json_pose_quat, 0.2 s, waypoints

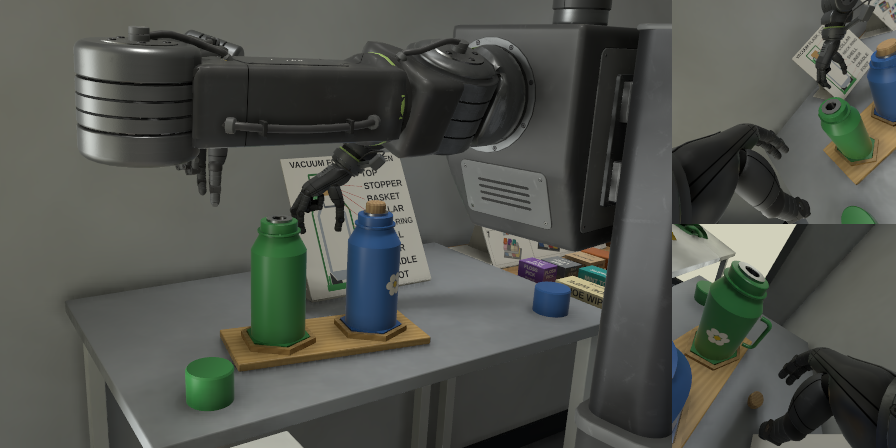R 549 -15 173, -1 0 -100, 48 88 -1, 54, tips 12 6 105, 20 72 106, 5 72 106, -9 34 53, -18 33 48. L 416 284 297, 1 -1 -100, -93 36 -1, 59, tips 13 -4 105, 20 -75 106, 5 -75 106, -8 -34 53, -18 -33 49. Base. Camera -402 738 501, 74 -62 -26, -63 -77 3
{"right": {"position": [0.549, -0.015, 0.173], "rotation": [0.005, -0.249, -0.969, 0.003], "gripper": 0.054, "thumb": [0.012, 0.006, 0.105], "index": [0.020, 0.072, 0.106], "middle": [0.005, 0.072, 0.106], "ring": [-0.009, 0.034, 0.053], "little": [-0.018, 0.033, 0.048]}, "left": {"position": [0.416, 0.284, 0.297], "rotation": [0.000, -0.565, 0.825, -0.006], "gripper": 0.059, "thumb": [0.013, -0.004, 0.105], "index": [0.020, -0.075, 0.106], "middle": [0.005, -0.075, 0.106], "ring": [-0.008, -0.034, 0.053], "little": [-0.018, -0.033, 0.049]}, "base": [0.000, 0.000, 0.000]}

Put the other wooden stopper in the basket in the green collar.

{"right": {"position": [0.578, 0.014, 0.097], "rotation": [0.000, -0.208, -0.978, 0.001], "ring": [-0.009, 0.034, 0.055], "little": [-0.018, 0.033, 0.050]}, "left": {"position": [0.409, 0.304, 0.302], "rotation": [-0.002, -0.608, 0.794, -0.001], "thumb": [0.013, -0.003, 0.105], "ring": [-0.008, -0.034, 0.055], "little": [-0.018, -0.033, 0.050]}}
